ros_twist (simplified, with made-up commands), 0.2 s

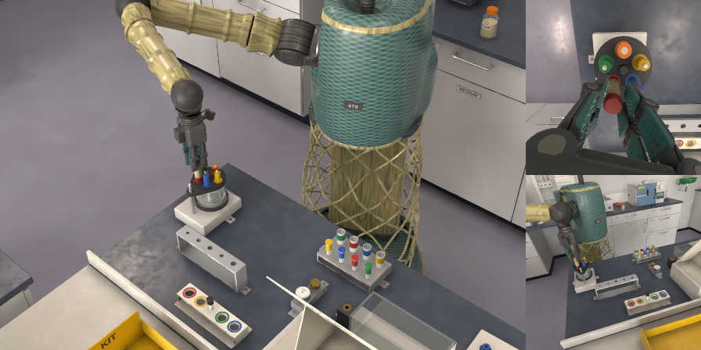R 555 -383 208, 0 0 -100, 66 75 0, 24. Base. Camera 1975 354 1556, -70 -26 -67, -31 95 -5

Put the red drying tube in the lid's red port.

twist: {linear: {x: -0.002, y: 0.002, z: 0.122}, angular: {x: 0.00, y: 0.00, z: 0.00}}
gripper: {position: 0.064}
cmd_vel: {linear: {x: 0.000, y: 0.000}, angular: {z: 0.00}}
